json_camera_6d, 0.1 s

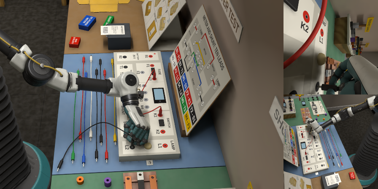R -36 179 1359, -38 92 7, 81 37 -45, 0, tips 16 35 106, 18 56 108, 7 45 63, -10 44 55, -22 42 50. Base. Camera 1131, 3 -72 -69
{"arm": {"position": [-0.036, 0.179, 1.359], "rotation": [0.440, 0.111, 0.891, 0.814, 0.370, -0.448], "gripper": 0.000, "thumb": [0.016, 0.035, 0.106], "index": [0.018, 0.056, 0.108], "middle": [0.007, 0.045, 0.063], "ring": [-0.010, 0.044, 0.055], "little": [-0.022, 0.042, 0.050]}, "base": [0.000, 0.000, 0.000]}

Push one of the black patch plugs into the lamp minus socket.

{"arm": {"position": [-0.036, 0.179, 1.361], "rotation": [0.441, 0.109, 0.891, 0.814, 0.370, -0.448], "gripper": 0.000, "thumb": [0.021, 0.054, 0.095], "index": [0.023, 0.039, 0.096], "middle": [0.007, 0.045, 0.062], "ring": [-0.011, 0.044, 0.055], "little": [-0.022, 0.042, 0.050]}, "base": [0.000, 0.000, 0.000]}
